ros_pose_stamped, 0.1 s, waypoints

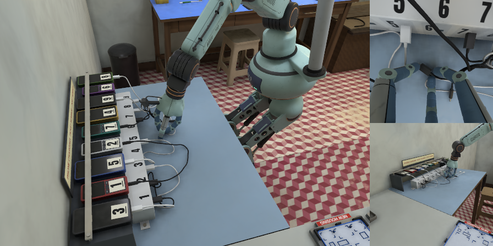R 556 363 22, 29 -1 -96, -39 -91 -11, 26, tips 0 -35 147, 12 7 147, -12 7 146. Base. Camera 655 1061 672, -18 -73 -66, -97 25 0
pose: {position: {x: 0.5555, y: 0.3628, z: 0.0216}, orientation: {x: -0.967, y: 0.208, z: -0.145, w: 0.025}}
gripper: {position: 0.0256}
thumb: {thumb_x: 0.0000, thumb_y: -0.0354, thumb_z: 0.1466}
index: {index_x: 0.0118, index_y: 0.0066, index_z: 0.1466}
middle: {middle_x: -0.0115, middle_y: 0.0069, middle_z: 0.1464}
base: {forward: 0.0000, left: 0.0000, turn_left: 0.000}

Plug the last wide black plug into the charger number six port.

pose: {position: {x: 0.5553, y: 0.3618, z: 0.0216}, orientation: {x: -0.968, y: 0.207, z: -0.142, w: 0.025}}
gripper: {position: 0.0205}
thumb: {thumb_x: 0.0000, thumb_y: -0.0355, thumb_z: 0.1465}
index: {index_x: 0.0058, index_y: 0.0036, index_z: 0.1456}
middle: {middle_x: -0.0065, middle_y: 0.0039, middle_z: 0.1454}
base: {forward: 0.0000, left: 0.0004, turn_left: 0.000}
